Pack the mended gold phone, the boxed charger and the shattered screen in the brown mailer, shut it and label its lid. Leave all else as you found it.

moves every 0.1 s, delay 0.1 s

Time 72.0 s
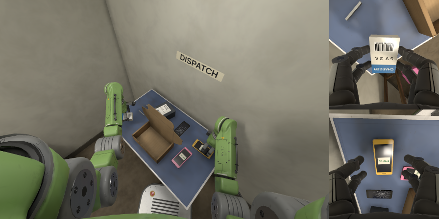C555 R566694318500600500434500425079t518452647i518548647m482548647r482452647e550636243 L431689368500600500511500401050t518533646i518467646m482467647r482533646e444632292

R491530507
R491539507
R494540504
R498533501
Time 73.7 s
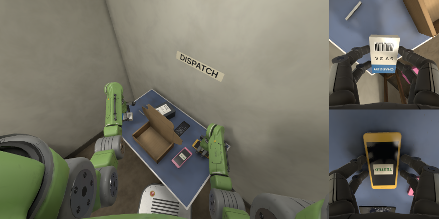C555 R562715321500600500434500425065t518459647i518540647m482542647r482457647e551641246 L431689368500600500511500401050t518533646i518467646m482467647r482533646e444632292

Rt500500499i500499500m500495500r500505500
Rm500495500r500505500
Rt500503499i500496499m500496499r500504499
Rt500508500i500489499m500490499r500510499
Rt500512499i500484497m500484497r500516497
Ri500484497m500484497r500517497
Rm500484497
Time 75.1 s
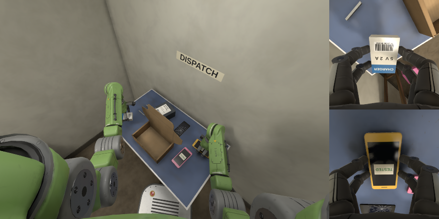C555 R562711321500600500434500425061t518461647i518538647m482538647r482461646e550640245 L431689368500600500511500401050t518533646i518467646m482467647r482533646e444632292

R498450496500502500500
R490453489500506500500
R480464478499511500500
R468479464499517500500
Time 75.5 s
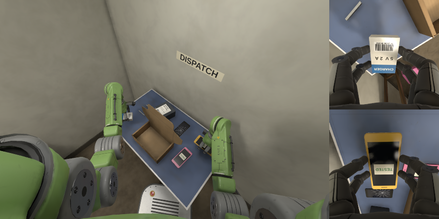C555 R560693318500600501430501428061t518461647i518538647m482538646r482461646e549636240 L431689368500600500511500401050t518533646i518467646m482467647r482533646e444632292

R459490454499522500500
R454496448500525500500
R454498448500526501500
R454499449499526501500
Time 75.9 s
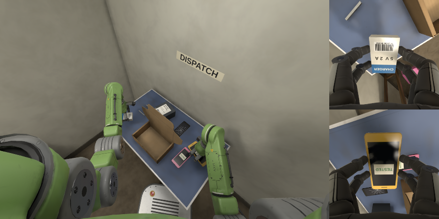C555 R543688301501600501412502453061t518461647i518538647m482538646r482461646e551636221 L431689368500600500511500401050t518533646i518467646m482467647r482533646e444632292

R453499454499526501500
R453499471499526501500
R453499493499526501500
R451499519499526501500e487510541
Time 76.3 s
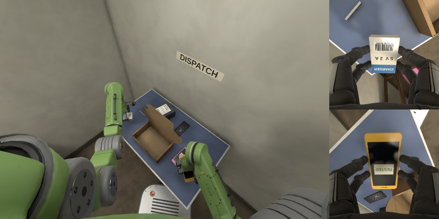C555 R524688286501600501401501488061t518461647i518538647m482538646r482461646e558638220 L431689369500600500511500401050t518533646i518467646m482467647r482533646e444632293

R450500537500526501500e472508552 Lt500490498
R449499546500526501500
R450499549500526501500
R451498548500526501500
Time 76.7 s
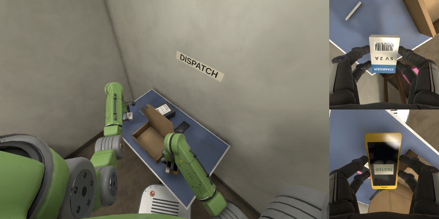C555 R505688301501600500403501525061t518461647i518538647m482538646r482461646e545640242 L431689368500600500511500401050t518533646i518467646m482467647r482533646e444632292

R451498548501526501500
R452498547501525501500
R455498544501523501500
R466498534501518501500
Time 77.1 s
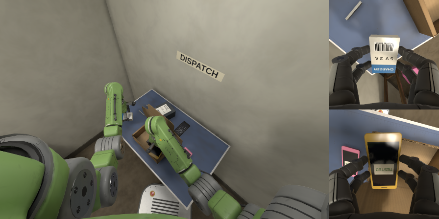C555 R485688320501600499418502557061t518461647i518538647m482538646r482461646e529637263 L431689368500600500511500401050t518533646i518467646m482467647r482533646e444632292

R478498522502512501500
R489498510501506501500
hold
R501499499501501501500
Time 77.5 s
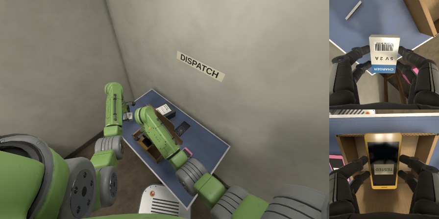C555 R477688328501600499427501569061t518461647i518538647m482538646r482461646e524635268 L431689368500600500511500401050t518533646i518467646m482467647r482533646e445632292

hold
hold
R501504502
R503510504500499500500
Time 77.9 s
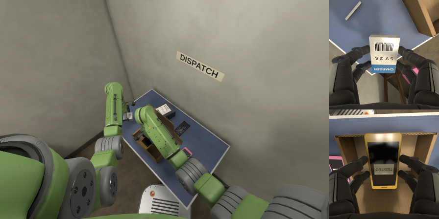C555 R476688328500600500428500569061t518461647i518538647m482538646r482461646e524635268 L431689368500600500511500401050t518533646i518467646m482467647r482533646e444632292

R505521506
R506530506
R505538504
R503540501
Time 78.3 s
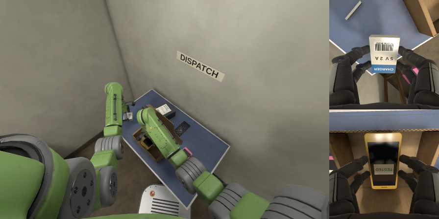C555 R478698331501600500427501569061t518461647i518538647m482538646r482461646e524637270 L431689368500600500511500401050t518533646i518467646m482467647r482533646e444632292

R501537499
R501529499
R501519499
R501510499
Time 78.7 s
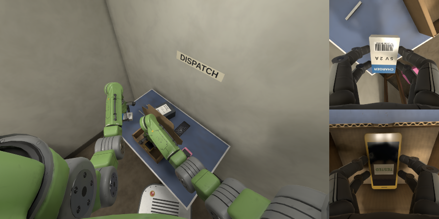C555 R478713331501600499427501569061t518461647i518538647m482538646r482461646e524638270 L431689368500600500511500401050t518533646i518467646m482467647r482533646e444632292

hold
hold
hold
hold
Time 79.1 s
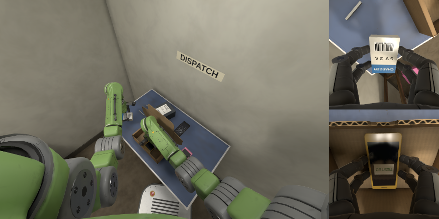C555 R478714331501600500427500569061t518461647i518538647m482538646r482461646e524638270 L431689368500600500511500401050t518533646i518467646m482467647r482533646e444632292

R501499500t500508499i500488499m500488499r500512499
Rt500503500i500496500m500496500r500504500
Rt500499500i500501500m500501500r500499500
R500499498t500499500i500501500m500501500r500499500 L502499498500501500500
R500498498t500498500i500502500m500502500r500498500 L505499495500507500500
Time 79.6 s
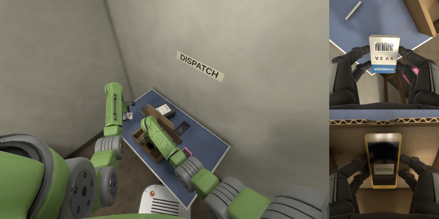C555 R478714332500600500427500569064t518460647i518540647m482539647r482459647e524638270 L431689368500600500511500401050t518533646i518467646m482467647r482533646e444632292

R501495498t500498500i500502500m500502500r500498500 L510499491500515500500
R501483499t500495500i500506500m500506500r500495500 L518498484500527500500
R501470499t500494500i500507500m500507500r500495500 L525498479500536500500
R503455497 L528498475500542500500
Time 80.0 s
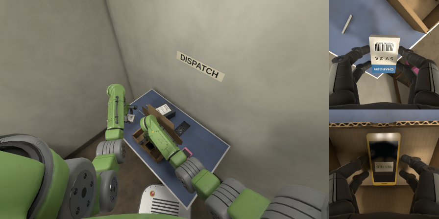C555 R478708331500600500427500569073t518455647i518544647m482544647r482455647e524638269 L438689362500600500476500403050t518533646i518467646m482467647r482533646e447635286

R507450492t500498500 L529499475500544500500
R518457481 L529499475500545500500
R530473469r500499500 L529499475500544500500
R541487457 L529499474500544500500
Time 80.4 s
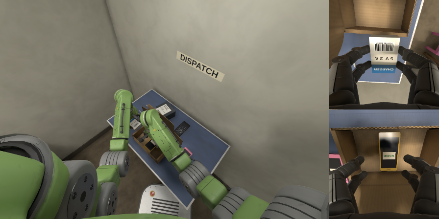C555 R485692325500600501427499568078t518453647i518547647m482547647r482454647e530639262 L449688353500600500423500436050t518533646i518467646m482467647r482533646e451639276

R547494451 L529499475499544500500
R551498447499501499500 L529499475499544500500e505508482
R551499447 L529499475500544500500e504508482
R551500447 L529499475500544499500e504507481
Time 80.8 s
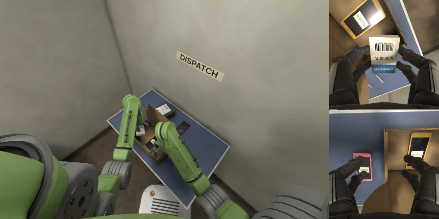C555 R504689305500600501428499569078t518453647i518547647m482547647r482453647e546643242 L461688343500600500400500494050t518533646i518467646m482467647r482533646e453642268

R550499449e535492442 L528499476500544499500e503506483
R550499457499501499500 L527499476499544500500e502505485
R550499471 L526500476499541500500e501504486
R551501498 L521500481500533500500
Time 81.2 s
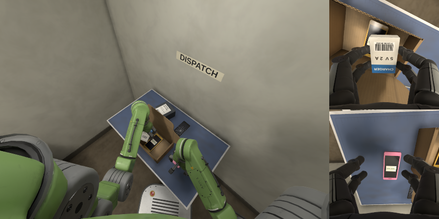C555 R524689289499600501428499570078t518453647i518547647m482547647r482453647e557640220 L472688334500600500415500553050t518533646i518467646m482467647r482533646e454644261

R550501523 L514500487500523499500
R550501541500501499500 L507500494500512499500
R548501549 L502500499499504500500
R540501553
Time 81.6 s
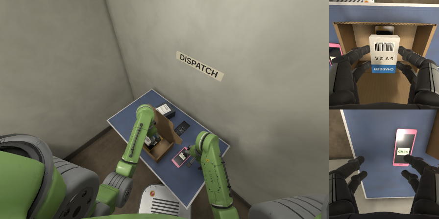C555 R545689302499600500429499570078t518453647i518547647m482547647r482453647e550640227 L476688330500600500429500570050t518533646i518467646m482467647r482533646e454645259

R526502554
R503503556500501499500
R481505556
R466506558
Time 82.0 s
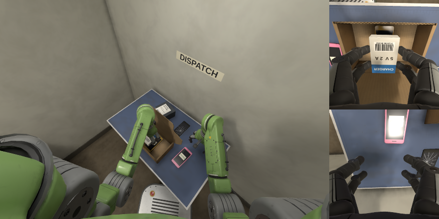C555 R547690325500600499430501571078t518453647i518547647m482547647r482453647e548641249 L476688330500600500428500570050t518533646i518467646m482467647r482533646e453644259

R461506559
R460506558
R462505554501501500500
R470504541
